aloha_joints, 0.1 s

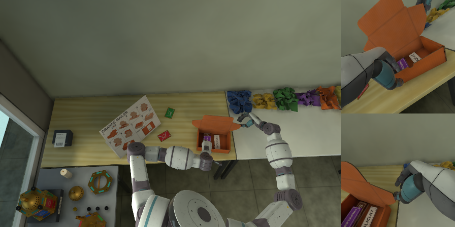R joints 74 38 -53 69 93 -50 11, 881 -172 961, -14 63 -76, 98 22 -1, 20, tips 21 38 153, 30 78 155, 6 79 154. L joints 76 33 -87 117 10 -94 94, 639 21 877, 20 5 -98, -96 -20 -21, 22, tips 22 -37 154, 30 -79 155, 6 -80 155. Torso joints 513. Base. Camera -18 67 2578, 45 15 -88, 29 -96 -1
[1.319, 0.578, -1.522, 2.045, 0.173, -1.639, 1.641, 0.19, 0.022, -0.037, 0.154, 0.030, -0.079, 0.155, 0.006, -0.080, 0.155, 1.284, 0.667, -0.923, 1.207, 1.632, -0.869, 0.197, 0.17, 0.021, 0.038, 0.153, 0.030, 0.078, 0.155, 0.006, 0.079, 0.154, 0.513, 0.000, 0.000, 0.000]

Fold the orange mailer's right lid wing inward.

[1.316, 0.577, -1.532, 2.039, 0.163, -1.630, 1.649, 0.19, 0.022, -0.037, 0.154, 0.030, -0.079, 0.155, 0.006, -0.079, 0.155, 1.286, 0.667, -0.924, 1.208, 1.633, -0.872, 0.200, 0.17, 0.021, 0.038, 0.153, 0.030, 0.078, 0.155, 0.006, 0.079, 0.154, 0.513, 0.000, 0.000, 0.000]
